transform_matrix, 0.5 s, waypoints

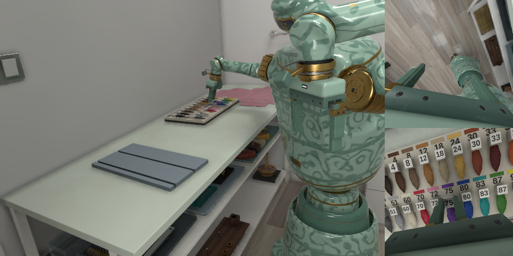R 219 -762 70, 19 -17 -97, -71 -70 -2, 22. L 336 333 251, -4 0 -100, 1 -100 0, 110. Base. Camera 704 827 490, -21 -92 -33, -96 25 -10
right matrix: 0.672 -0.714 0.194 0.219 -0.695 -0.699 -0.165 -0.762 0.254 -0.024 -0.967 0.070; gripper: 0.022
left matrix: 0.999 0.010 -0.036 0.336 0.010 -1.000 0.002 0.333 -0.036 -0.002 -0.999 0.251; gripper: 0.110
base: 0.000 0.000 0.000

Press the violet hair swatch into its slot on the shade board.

right matrix: 0.678 -0.712 0.181 0.219 -0.689 -0.702 -0.180 -0.762 0.255 -0.003 -0.967 0.062; gripper: 0.000
left matrix: 0.999 0.010 -0.036 0.337 0.010 -1.000 0.002 0.334 -0.036 -0.002 -0.999 0.251
